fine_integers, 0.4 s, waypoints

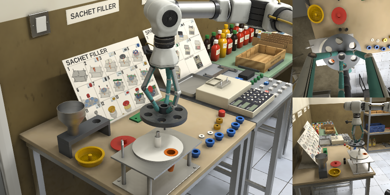R 506 -325 225, 0 0 -100, -93 -37 0, 26, tips 0 -19 198, 18 11 199, -16 10 199. Base. Camera 371 715 776, 16 -88 -44, -98 -18 -1
50613,-32467,22492,26002,-17557,17,2608,0,-1852,19831,1760,1120,19908,-1635,953,19923,0,0,0

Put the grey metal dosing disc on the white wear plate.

51592,-27167,19773,26038,-17570,0,1139,0,39,19235,-791,-358,18808,908,-565,18818,1,-1,-1
